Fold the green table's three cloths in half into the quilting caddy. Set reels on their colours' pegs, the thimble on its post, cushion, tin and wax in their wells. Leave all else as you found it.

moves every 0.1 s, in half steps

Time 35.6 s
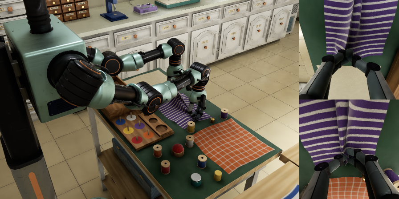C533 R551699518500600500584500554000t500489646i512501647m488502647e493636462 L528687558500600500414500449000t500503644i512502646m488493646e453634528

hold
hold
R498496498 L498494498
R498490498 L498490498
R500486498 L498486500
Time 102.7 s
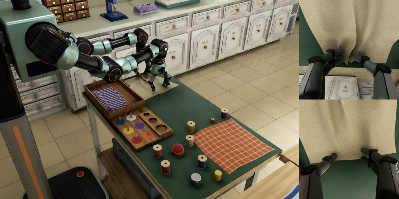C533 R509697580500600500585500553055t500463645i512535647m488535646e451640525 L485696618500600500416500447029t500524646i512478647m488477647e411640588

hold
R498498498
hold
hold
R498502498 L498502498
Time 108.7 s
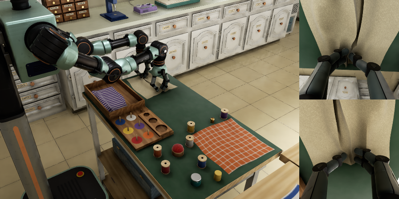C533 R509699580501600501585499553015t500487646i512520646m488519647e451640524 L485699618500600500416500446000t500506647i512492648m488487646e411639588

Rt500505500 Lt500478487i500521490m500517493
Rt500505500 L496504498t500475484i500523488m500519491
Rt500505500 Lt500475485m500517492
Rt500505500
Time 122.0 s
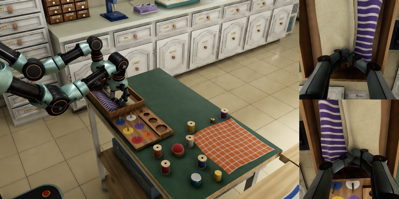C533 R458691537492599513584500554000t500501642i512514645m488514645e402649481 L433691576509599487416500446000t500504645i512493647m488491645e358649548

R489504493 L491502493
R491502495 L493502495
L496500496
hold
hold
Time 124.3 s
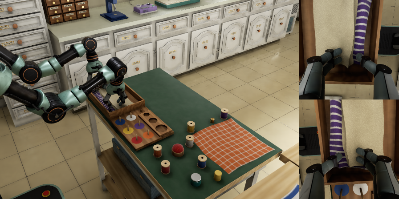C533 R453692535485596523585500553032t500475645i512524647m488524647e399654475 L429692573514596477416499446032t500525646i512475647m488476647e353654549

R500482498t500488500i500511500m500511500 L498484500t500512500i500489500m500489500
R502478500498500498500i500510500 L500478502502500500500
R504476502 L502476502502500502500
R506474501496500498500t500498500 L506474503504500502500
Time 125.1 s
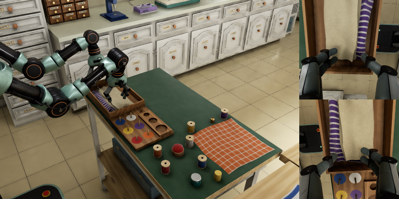C533 R457682536488598518585500553054t500463645i512535647m488535647e403650479 L432682576512598481416500446055t500537646i512465647m488465647e358649550

R519474510493500495500 L519474510509500505500
R519474510491500495500 L519476510509500505500
R519474510491500495500 L519476510509500505500
R517476510491500495500 L517476510509500505500
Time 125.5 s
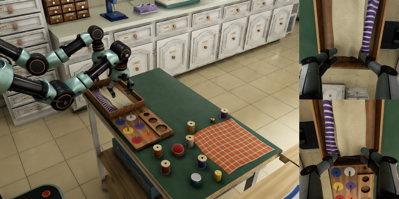C533 R462677538492599512585500553054t500463645i512535647m488535647e407644484 L436678578508599488416500446055t500537646i512465647m488465647e364643551

R517478510491500493500 L517476510509500505500
R517480510491500493500 L517478510509500505500
R517480510491500495500 L517480510509500505500
R515480510493500495500 L517482508509500505500
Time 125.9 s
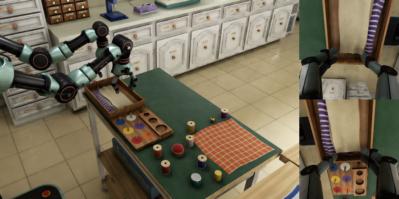C533 R466673540496600505585501553054t500463645i512535647m488535647e411638487 L440673581504600494416500446055t500537646i512465647m488465647e369637552

R513482509493500493500 L515484506508500503500
R511486507493500495500 L511486507508500503500
R511488505494500497500 L509488505506500503500
R504492502 L504492502
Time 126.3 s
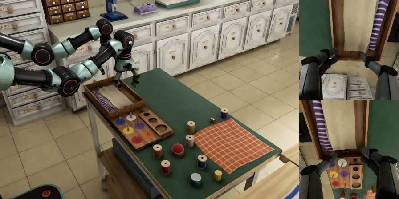C533 R470670542499600500585501553054t500463645i512535647m488535647e413633490 L444671583500600500416500446055t500537646i512465647m488465647e372632553

R500496500500500498500
hold
L498496498
hold
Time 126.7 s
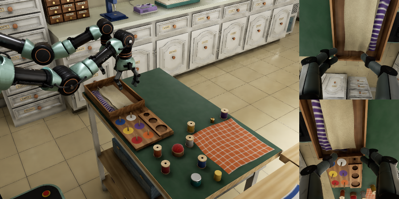C533 R470670542500600500585500553054t500463645i512535647m488535647e413632490 L444670583500600500416500446055t500537646i512465647m488465647e372631553

B501497500
B504490500
B507483500
B509476500
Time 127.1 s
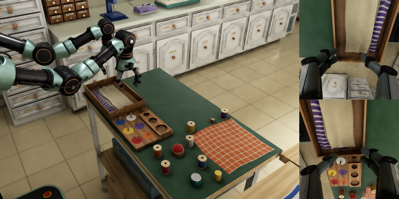C533 R472670541500600500585500553054t500463645i512535647m488535647e416632488 L447670581501600500416501446055t500537646i512465647m488465647e376631551

B511469500
B514463500
B516458500
B518453500
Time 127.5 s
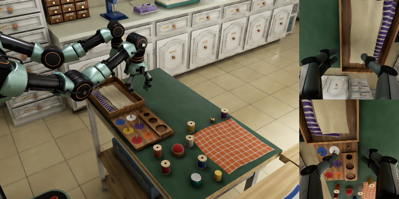C533 R486670530500600500585500553054t500463645i512535647m488535647e429632478 L460670571501600500416500446055t500537646i512465647m488465647e389631541

B520448501
B522443501
B523439500
B524437500
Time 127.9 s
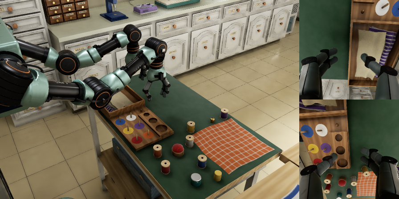C533 R507670515500600500585500553054t500463645i512535647m488535647e451632463 L481670556501600500416500446055t500537646i512465647m488465647e410631526

B524436500
L498498498 B525436500
B525434500
B525434501
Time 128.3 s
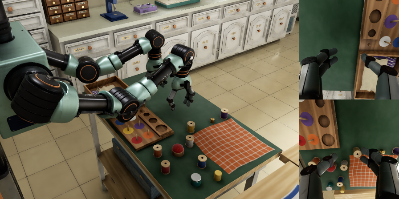C533 R532670497500600500585500553054t500463645i512535647m488535647e476632445 L507670538501600500416500446055t500537646i512465647m488465647e435631507

B525435501
B525435500
B524438500
B522441500
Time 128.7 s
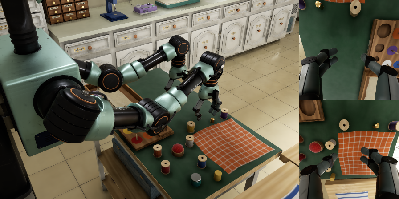C533 R557670479500600500584500554054t500463645i512535647m488535647e500632427 L531670520500600500416500446055t500537646i512465647m488465647e459631490

B520446500
B520449500
B518454500
B516459500
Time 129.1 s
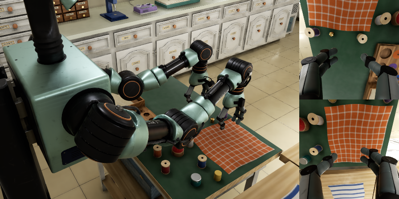C533 R576670465500600500584500554054t500463645i512535647m488535647e520632413 L551670506500600500416500446055t500537646i512465647m488465647e479631476

B513466501
R494496501 B511471501
B508477500
B505485500
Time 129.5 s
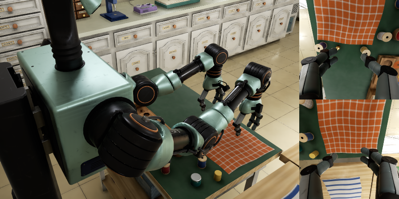C533 R587670458500600500584500554054t500463645i512535647m488535647e531633405 L561670498500600500416500446055t500537646i512465647m488465647e490631467

B503492500
hold
hold
R496498500
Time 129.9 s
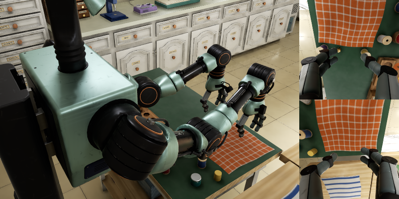C533 R589670456500600500584500554054t500463645i512535647m488535647e532633404 L563670496500600500416500446055t500537646i512465647m488465647e492631466

R498506498e504504500 L498506498e502504504
R500522496e504520500 L500522496e502520504
R500534496e504532500 L500534496e502532504
R500532498e504530500 L498532498e502530504
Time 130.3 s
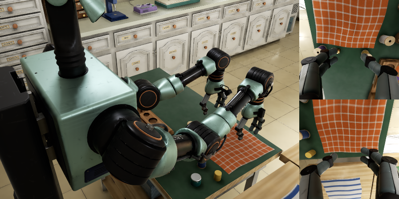C533 R589675456500600500584500554054t500463645i512535647m488535647e532637404 L563675496500600500416500446055t500537646i512465647m488465647e492636466

R498520500e504518502 L496520500e502520504
hold
hold
hold
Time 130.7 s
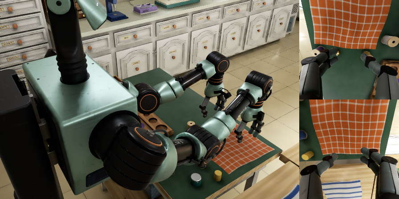C533 R589678456500600500584500554054t500463645i512535647m488535647e533640404 L563678497501600500416500446055t500537646i512465647m488465647e492639466

hold
hold
R500504498t500497500i500503500m500503500 L500504498t500502500i500497500m500497500
R500510496 L502510498
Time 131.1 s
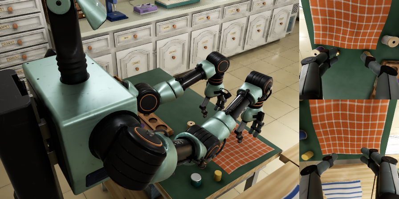C533 R590678456500600500584500554055t500463645i512536647m488535647e533640404 L563678497501600500416500446056t500537646i512464647m488465647e492639466

R502516496500502500500t500498500 L504516498500502500500
R502520498 L504518500
R504522498 L506520499
R504522496500502500500 L506522497500502500500
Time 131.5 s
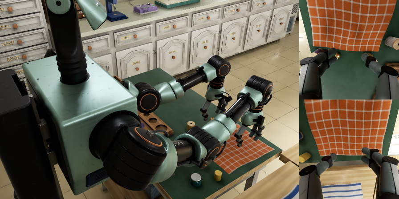C533 R590683456500600500585500553059t500461645i512538647m488537647e533641403 L565683496500600500415500447059t500538646i512462647m488462647e492638467

R504522496 L506524497
R502524496 L506524497500502500500
R504526496 L506524499
R504524496500502500500 L506524499
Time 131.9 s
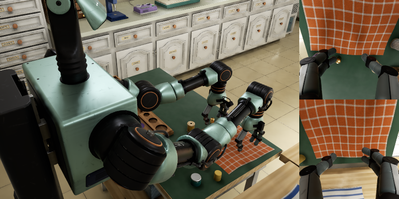C533 R592689455500600500585501552059t500461645i512538647m488537647e533642402 L567688496500600500415500448059t500539646i512462647m488462647e493637468

R504524498 L506524499502502500500
R504522498502502500500 L504522498
R504520496 L504520498500502498500
R502518496500502498500 L504518498500502498500
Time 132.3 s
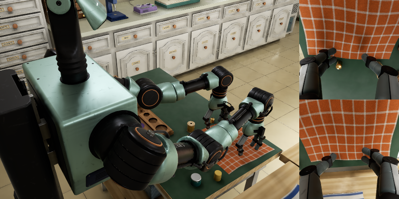C533 R593694455499600500586500551059t500461645i512538647m488537647e534642401 L569694496500600500414500449059t500539646i512462647m488462647e493635468

R502516498 L502516498
R500512498 L502512498500502500500
R500504498 L500506498
hold
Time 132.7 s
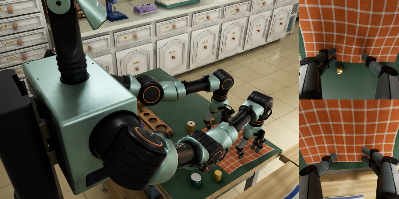C533 R594697454500600500586500550059t500461645i512538647m488537647e534642400 L570697496500600500413500450059t500539646i512462647m488462647e495632469

R498498498
hold
hold
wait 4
R498502498 L498502498
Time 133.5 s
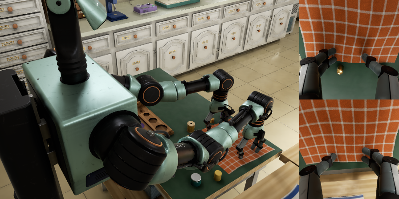C533 R594697454500600500586500550059t500461645i512538647m488537647e534642400 L570697496500600500413500450059t500539646i512462647m488462647e494632469

R498510498 L498510498
R498514498 L496512498
R498510498 L494508499
R496508498m500501500 L494508497m500499500
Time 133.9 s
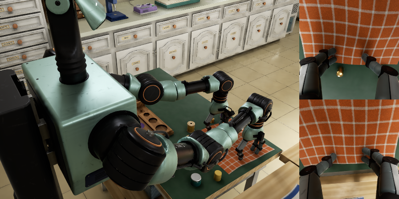C533 R594699454501600500586499550059t500461645i512538647m488537647e535642400 L570699496501600500413501450059t500538646i512462647m488462647e495631470

hold
Rm500501500 L496506498t500501500
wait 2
Lt500501500
Rm500502500
hold
Rm500502501 Lt500501500i500499500
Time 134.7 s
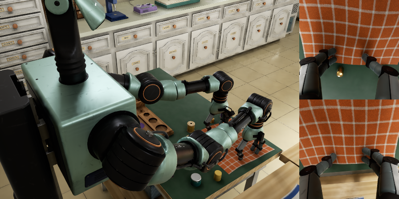C533 R594699454501600500586499550059t500461645i512538646m488537646e535642400 L570699496501600500413501450059t500539645i512462647m488463646e495631470

R496506496t500505500i500495500m500496500 L494506497t500495500i500505500m500505500
R493506495 L491506495
R491506495m500495500 L489506495
R491506495t500505500i500495500 L487506493t500495500i500505500m500505500
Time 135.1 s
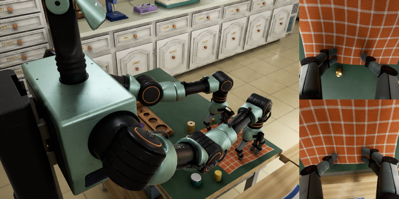C533 R593699454501600500586499550056t500463646i512536646m488536646e534643400 L570699496501600500413501450055t500536646i512464647m488464647e494632470

R489508493t500505500m500495500 L487506493t500495500i500505500m500505500
R489508493t500505500i500495500 L489506493t500495500i500505500
R489506493t500505500m500495500 L489506493t500495500i500505500m500505500
R489506493t500505500i500495500 L487506493t500495500i500505500m500505500
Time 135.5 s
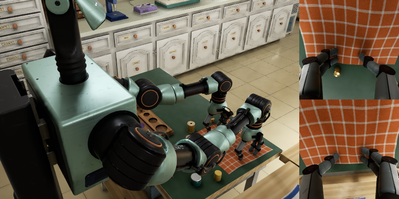C533 R592699453501600500587499550049t500468646i512535647m488534646e533644400 L568699495501600500413501450047t500531646i512467647m488467647e493635468

R489508493t500505500i500495500m500495500 L487506493t500495500i500505500m500505500
R489508493t500505500i500495500m500495500 L489508493t500495500i500505500m500505500
R489508493t500505500i500495500m500495500 L489508493t500495500i500506500m500505500
R489508493t500505500i500495500m500495500 L489506493t500495500i500502500m500505500
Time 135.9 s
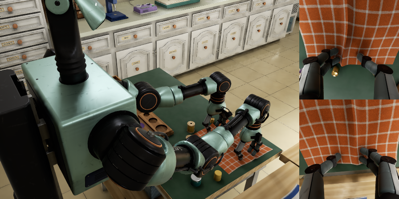C533 R591699453501600500587499550042t500472646i512533647m488531647e532646399 L567699495501600501413501450041t500527646i512467647m488471647e492638467

R489508493t500505500m500495500 L489508493t500495500i500502499m500505500
R489508493t500505500i500495500m500495500 L489508493t500495500i500502499m500505500
R489508493t500505500i500499500m500495500 L489508493t500495500i500501499m500505500
R489508493t500505500 L489506493t500495500m500501500
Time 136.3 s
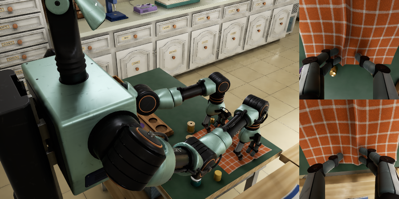C533 R590699452501600501586499550036t500478646i512531647m488531647e530648399 L566699494501600501413501450034t500522646i512467646m488473647e491640466

R489508493t500505500m500499500 L489506493t500495500
R489508493t500506500 L489508493t500495500
R489508493t500506500m500498500 L489508493t500494500m500502499
R489508493t500506500m500499500 L489508493m500502499
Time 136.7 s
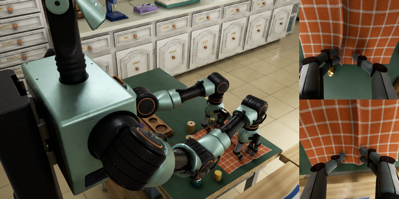C533 R589699451501600500586499550033t500483646i512532647m488535647e529649399 L565699493501600501413501450029t500516646i512467646m488471647e490642465

Rt500506500 L491506495t500495500
Rt500506499m500499499 Lt500495500
R496508496t500506499 L496506498t500495500m500501500
Rt500506499 Lt500495500
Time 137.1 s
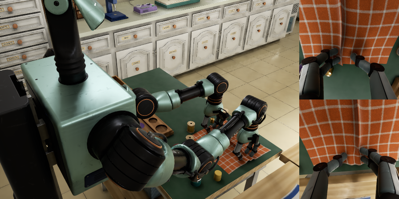C533 R588699451501600500586499550029t500488646i512533647m488535647e528649398 L564699492500600500413500450025t500511646i512467646m488472647e490643464

Rt500506500 Lt500496498i500504500m500504499
Rt500505500i500499500 Lt500487493i500512498m500512497
Rt500506500 Lt500479488i500519496m500518495
Rt500507499 Lt500481489i500519495m500517495
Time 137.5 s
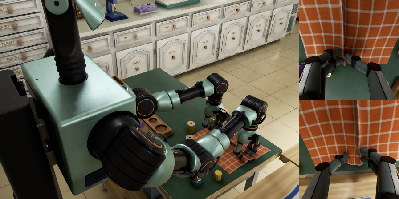C533 R588699451500600500586500550026t500490647i512533647m488535647e528649398 L564700492500600500413500450000t500496638i512478644m488483644e490643464

Lt500488493i500515496m500513496
Rt500508499 Lt500491497i500510498m500512497
Rt500511495i500493499m500493499 Li500508499
Rt500519489i500485496m500485497 Lt500493498i500508498m500510497
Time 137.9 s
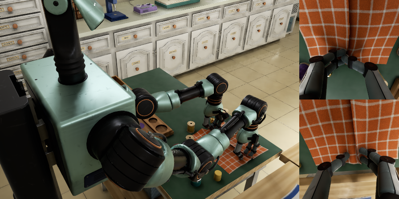C533 R587699451500600500586500550016t500497645i512529646m488532646e528649398 L564699492500600500413500450000t500491637i512485644m488488643e489643464

Rt500527483i500479494m500479495 Lt500492496i500509497m500511496
Rt500518489 Lt500490495i500509497m500510497
Rt500512493m500486497 Lm500509497
Ri500487497m500486497 Lt500490495i500510497m500509497
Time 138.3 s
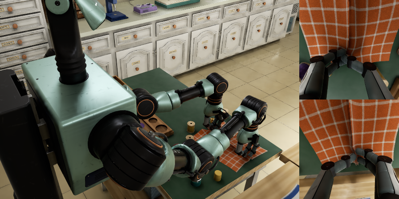C533 R588700451501600500586499550000t500508639i512522644m488526645e528649398 L564699493500600500413500450000t500490638i512485644m488490643e489643464

Rt500512493 Lt500490494i500511496m500510496
Ri500486496m500485496 Li500512496
Rt500513492i500485496m500486497 Lm500511496
hold
Rm500486496 Li500513495
Ri500484495 Lm500512495
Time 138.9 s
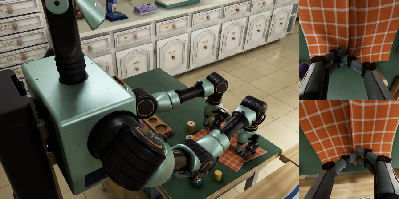C533 R588699451501600500586499550000t500508641i512522645m488523645e528649398 L564699493500600500413500450000t500490639i512485645m488491644e489643464

R502504498 L502506500
R504506500 L504506502
R506506501 L506504501
R506506501m500486496 L506504501
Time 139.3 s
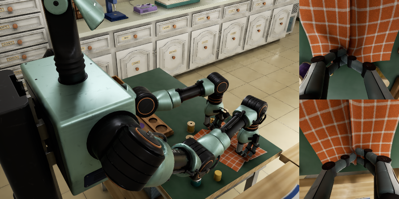C533 R588700452501600500586499550000t500508641i512522645m488523645e529648399 L565699493500600500413501450000t500490639i512486644m488491644e490642465

R508506501 L506506501
R508508501m500486496 L506506501
R510506501 L506506501
R510506501 L504504502
